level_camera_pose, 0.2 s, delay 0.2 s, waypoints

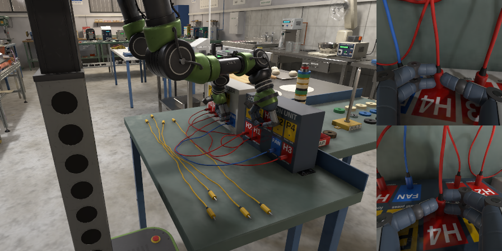R 269 359 870, 5 98 19, -49 -14 86, 5, tips 0 -10 126, 12 12 130, -12 12 130. L 160 438 1143, 19 98 -9, -26 14 96, 4, tips 0 10 126, 12 -11 130, -12 -11 131. Base. Camera 1280, 0 37 93, 100 1 0
R567590467505598519451486586005t500500500i500500500m500500500 L540609536519598491474514596004t500500500i500500500m500500500 B500500500

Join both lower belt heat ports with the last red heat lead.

R567590467505598519451485586006t500494502i500504499m500504499 L540609536519598491474514596007t500507502i500495499m500495498 B499500500
